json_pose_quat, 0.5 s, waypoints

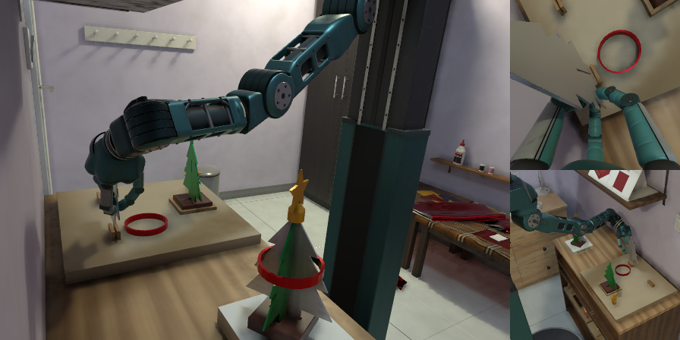R 633 -7 113, -2 -42 -91, -47 81 -36, 0, tips 0 -6 151, 9 5 153, -6 3 152. Base. Camera 760 683 402, -52 -80 -29, -85 53 7
{"arm": {"position": [0.633, -0.007, 0.113], "rotation": [0.063, 0.232, -0.948, 0.208], "gripper": 0.000, "thumb": [0.000, -0.006, 0.151], "index": [0.009, 0.005, 0.153], "middle": [-0.006, 0.003, 0.152]}, "base": [0.000, 0.000, 0.000]}

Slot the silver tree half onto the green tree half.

{"arm": {"position": [0.633, -0.007, 0.198], "gripper": 0.024, "thumb": [0.000, 0.013, 0.138], "index": [-0.022, -0.011, 0.128], "middle": [0.019, -0.010, 0.132]}}
